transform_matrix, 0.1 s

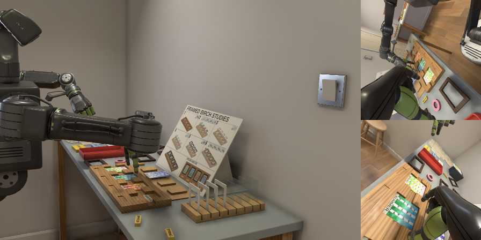R 429 63 60, 7 3 -100, -2 100 3, 52, tips 15 1 124, 15 92 126, 6 43 74, -10 41 66, -21 39 59. L 318 334 172, 44 -3 -90, 8 100 1, 64, tips 15 7 124, 15 -100 125, 6 -44 75, -10 -40 66, -22 -39 59. Base. Camera 19 -1223 461, 42 89 -16, 91 -42 3
right matrix: -0.997 -0.021 0.071 0.429 -0.019 0.999 0.034 0.063 -0.071 0.032 -0.997 0.060; gripper: 0.052; thumb: 0.015 0.001 0.124; index: 0.015 0.092 0.126; middle: 0.006 0.043 0.074; ring: -0.010 0.041 0.066; little: -0.021 0.039 0.059
left matrix: -0.897 0.077 0.436 0.318 0.073 0.997 -0.025 0.334 -0.437 0.009 -0.899 0.172; gripper: 0.064; thumb: 0.015 0.007 0.124; index: 0.015 -0.100 0.125; middle: 0.006 -0.044 0.075; ring: -0.010 -0.040 0.066; little: -0.022 -0.039 0.059
base: 0.000 0.000 0.000

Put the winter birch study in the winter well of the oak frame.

right matrix: -0.999 -0.020 0.035 0.473 -0.019 1.000 0.024 0.061 -0.036 0.023 -0.999 0.062; index: 0.015 0.093 0.125; middle: 0.006 0.043 0.073; ring: -0.010 0.041 0.065
left matrix: -0.897 0.077 0.436 0.318 0.073 0.997 -0.026 0.334 -0.436 0.009 -0.900 0.171; gripper: 0.063; ring: -0.010 -0.040 0.067; little: -0.021 -0.039 0.059
